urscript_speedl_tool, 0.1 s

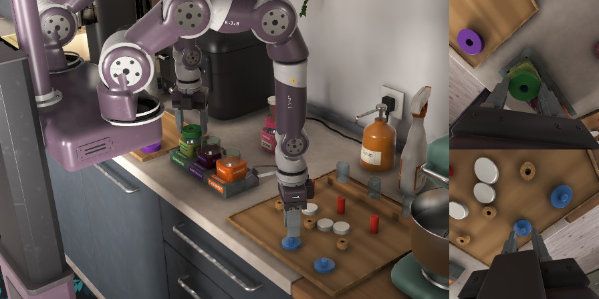R 116 852 1262, 0 100 0, 8 0 -100, 31. L -129 806 1709, -1 100 0, 98 0 -21, 59. Base. Camera 914, -2 46 89, 100 5 0

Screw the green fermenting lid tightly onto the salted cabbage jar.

speedl(in_tool([0.000, 0.000, 0.000, 0.00, 0.00, 0.00]), a=5) # right
rq_move(170) # right
speedl(in_tool([0.001, 0.000, 0.000, -0.02, -0.06, 1.53]), a=5) # left
rq_move(109) # left
set_base([0.000, 0.000, 0.00])
